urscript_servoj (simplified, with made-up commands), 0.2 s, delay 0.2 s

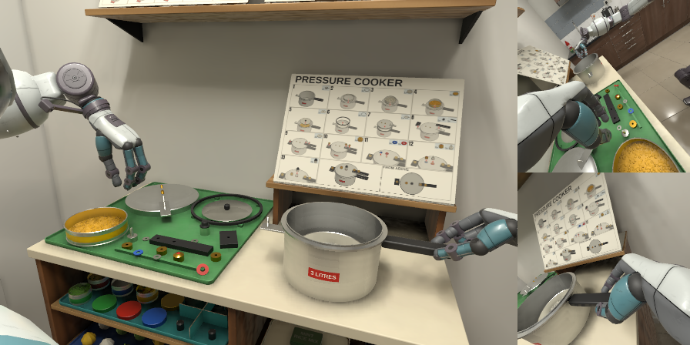R joints 98 61 -53 82 125 -59 10, 827 -321 109, -21 80 -57, 97 25 -1, 11, tips 22 37 153, 23 80 154, 9 55 78. L joints 127 78 -76 109 120 -77 -43, 622 365 158, 0 0 -100, -27 96 0, 16, tips 21 -40 153, 30 -76 154, 6 -76 155. Torso joints 287. Base. Camera 137 -352 455, 79 52 -32, 56 -83 1
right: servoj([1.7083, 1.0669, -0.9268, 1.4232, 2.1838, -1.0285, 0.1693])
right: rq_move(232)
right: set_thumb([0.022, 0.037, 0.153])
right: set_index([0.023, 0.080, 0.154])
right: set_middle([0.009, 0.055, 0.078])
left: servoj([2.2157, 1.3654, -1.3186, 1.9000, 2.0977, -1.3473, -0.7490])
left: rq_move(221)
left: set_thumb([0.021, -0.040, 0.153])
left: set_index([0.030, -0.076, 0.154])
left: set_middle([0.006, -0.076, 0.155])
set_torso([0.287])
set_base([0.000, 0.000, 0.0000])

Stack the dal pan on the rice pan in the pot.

right: servoj([1.7058, 1.0646, -0.9277, 1.4203, 2.1830, -1.0266, 0.1658])
right: rq_move(255)
right: set_thumb([0.024, 0.066, 0.143])
right: set_index([0.028, 0.050, 0.142])
left: servoj([2.1672, 1.4933, -1.3228, 1.8428, 2.1463, -1.4038, -0.9397])
left: set_index([0.029, -0.076, 0.154])
set_torso([0.289])
set_base([0.000, 0.000, 0.0001])
